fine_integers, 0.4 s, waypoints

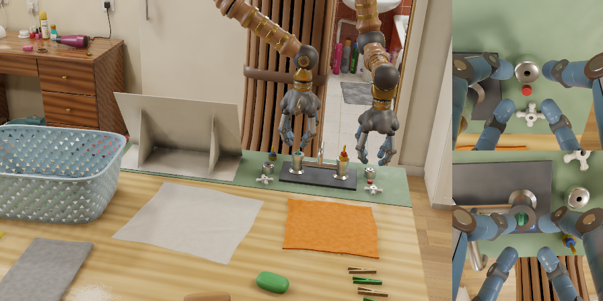R 513 182 131, -1 -1 -100, -65 -76 1, 43, tips 0 -32 179, 31 0 179, 0 31 179, -31 0 179. L 445 434 79, 0 0 -100, -79 61 0, 53, tips 0 37 178, 36 0 178, 0 -36 179, -37 0 179. Base. Camera 2168 462 899, -85 -27 -44, -32 95 2
51349,18229,13100,29364,-10834,-32,4306,0,-3170,17881,3111,-35,17899,9,3097,17880,-3127,17,17905,44543,43359,7868,13814,-28174,29,5337,0,3653,17841,3638,47,17838,-18,-3644,17898,-3706,2,17916,0,0,0

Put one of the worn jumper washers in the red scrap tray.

52019,19161,12745,29570,-10467,-14,4398,0,-3240,17872,3194,-28,17878,9,3085,17884,-3115,23,17909,44563,43337,7830,13669,-28246,-7,5402,0,3705,17840,3651,46,17834,-18,-3747,17902,-3624,24,17825,-2,24,4
